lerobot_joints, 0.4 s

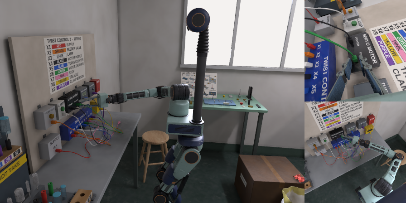R joints 72 103 85 107 -1 5 -13, 687 37 255, 76 65 0, 0 0 100, 27. Torso joints 382. Base. Camera 44 1430 744, 11 -95 -30, -99 -12 2
{"j1.pos": 72.0, "j2.pos": 103.5, "j3.pos": 84.6, "j4.pos": 107.0, "j5.pos": -1.4, "j6.pos": 4.5, "j7.pos": -12.7, "grip.pos": 20, "t1.pos": 382.3, "forward.pos": 0.0, "left.pos": 0.0, "turn_left.pos": 0.0}

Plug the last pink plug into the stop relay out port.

{"j1.pos": 73.1, "j2.pos": 103.3, "j3.pos": 84.4, "j4.pos": 107.9, "j5.pos": -1.4, "j6.pos": 4.8, "j7.pos": -12.7, "grip.pos": 19, "t1.pos": 382.3, "forward.pos": 0.0, "left.pos": 0.0, "turn_left.pos": 0.0}
